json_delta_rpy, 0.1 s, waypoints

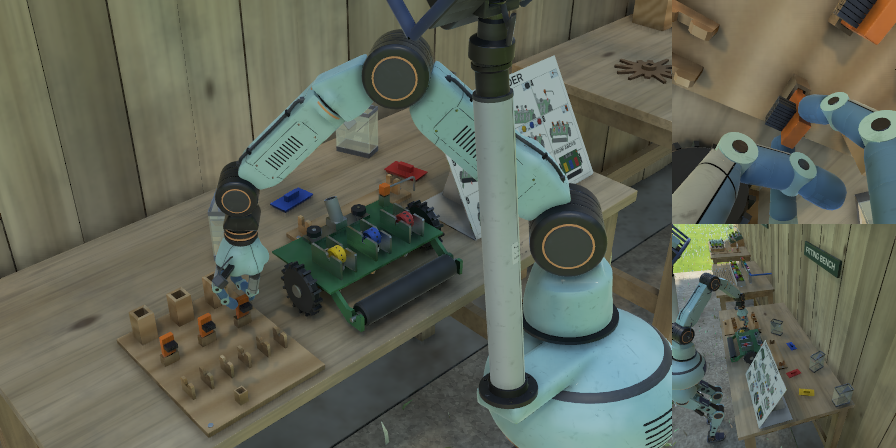R 411 350 61, 8 1 -100, 100 0 8, 30, tips 0 28 103, 18 10 147, -18 10 147. Base. Camera -697 1004 1054, 66 -52 -55, -64 -77 -4

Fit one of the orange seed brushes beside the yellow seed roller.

{"arm": {"position": {"x": -0.6, "y": -9.5, "z": 49.9}, "rotation": {"roll": 0.1, "pitch": -0.1, "yaw": 0.0}, "grip": 0.10, "thumb": {"thumb_x": 0.0, "thumb_y": -0.1, "thumb_z": 0.3}, "index": {"index_x": -8.4, "index_y": -3.0, "index_z": -3.5}, "middle": {"middle_x": 8.4, "middle_y": -3.1, "middle_z": -3.2}}, "base": {"forward": 0.0, "left": -0.1, "turn_left": 0.0}}
